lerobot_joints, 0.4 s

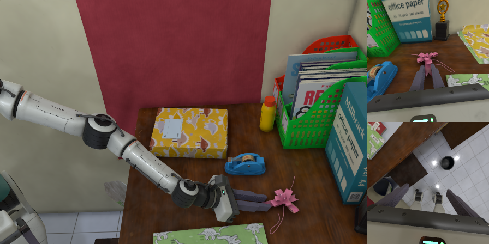R joints 95 2 -84 81 -86 97 -101, 437 54 184, 0 0 -100, 0 -100 0, 128. L joints 57 39 -63 34 2 -44 -92, 674 673 28, 51 73 -45, 82 -57 0, 21. Torso joints 332. Camera 967 124 920, -55 49 -68, 70 71 -6
{"right_j1.pos": 95.4, "right_j2.pos": 2.4, "right_j3.pos": -84.4, "right_j4.pos": 80.6, "right_j5.pos": -85.6, "right_j6.pos": 96.6, "right_j7.pos": -101.3, "right_grip.pos": 100, "left_j1.pos": 56.8, "left_j2.pos": 39.3, "left_j3.pos": -63.0, "left_j4.pos": 33.8, "left_j5.pos": 2.2, "left_j6.pos": -43.5, "left_j7.pos": -91.6, "left_grip.pos": 17, "t1.pos": 331.7}

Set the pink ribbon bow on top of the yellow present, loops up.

{"right_j1.pos": 95.4, "right_j2.pos": 2.4, "right_j3.pos": -84.4, "right_j4.pos": 80.6, "right_j5.pos": -85.6, "right_j6.pos": 96.6, "right_j7.pos": -101.4, "right_grip.pos": 100, "left_j1.pos": 59.1, "left_j2.pos": 48.8, "left_j3.pos": -60.0, "left_j4.pos": 53.3, "left_j5.pos": 7.9, "left_j6.pos": -59.3, "left_j7.pos": -97.9, "left_grip.pos": 15, "t1.pos": 331.7}
